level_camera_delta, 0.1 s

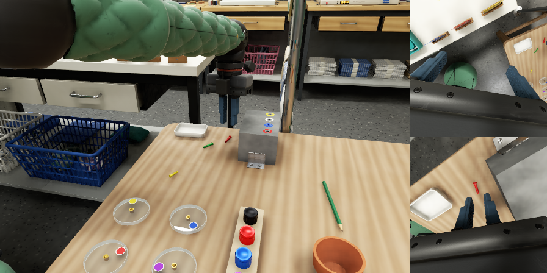R 53 344 710, -2 99 -15, 85 -6 -52, 20. L -192 52 973, 0 100 0, 59 0 -81, 110. Camera 407, -2 49 87, 100 3 0

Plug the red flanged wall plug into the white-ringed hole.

R499508500498499501500 L499499500500500500500
